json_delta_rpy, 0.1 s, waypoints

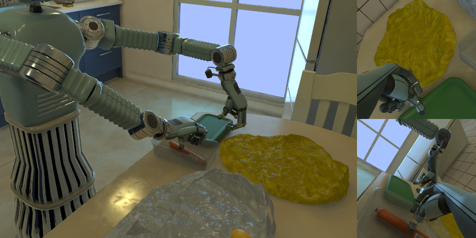R 522 191 846, -3 24 -97, 21 95 22, 25, tips 16 68 126, 25 110 127, 7 110 127, -11 111 123, -28 113 106. L 555 401 857, -54 -6 -84, -84 -9 54, 30, tips 16 -66 127, 25 -112 127, 7 -112 127, -9 -63 72, -20 -61 63. Camera 1058 -616 1420, -52 73 -45, 81 59 3

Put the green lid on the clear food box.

{"right": {"position": {"x": -12.0, "y": 22.4, "z": 46.4}, "rotation": {"roll": 0.0, "pitch": 0.1, "yaw": 0.1}, "thumb": {"thumb_x": 0.5, "thumb_y": -0.3, "thumb_z": -0.7}, "index": {"index_x": 0.0, "index_y": 0.1, "index_z": -0.1}, "middle": {"middle_x": 0.0, "middle_y": -0.2, "middle_z": -0.1}, "ring": {"ring_x": 0.0, "ring_y": 0.5, "ring_z": 0.1}, "little": {"little_x": 0.1, "little_y": 0.0, "little_z": -0.1}}, "left": {"position": {"x": -0.1, "y": 0.4, "z": 0.8}, "rotation": {"roll": 0.0, "pitch": 0.0, "yaw": 0.1}, "grip": 0.27, "thumb": {"thumb_x": -0.6, "thumb_y": 0.0, "thumb_z": -0.5}, "index": {"index_x": 0.0, "index_y": -0.2, "index_z": 0.0}, "middle": {"middle_x": 0.1, "middle_y": 0.0, "middle_z": -0.1}, "ring": {"ring_x": -0.1, "ring_y": -0.1, "ring_z": -0.1}, "little": {"little_x": 0.0, "little_y": -0.1, "little_z": 0.1}}}
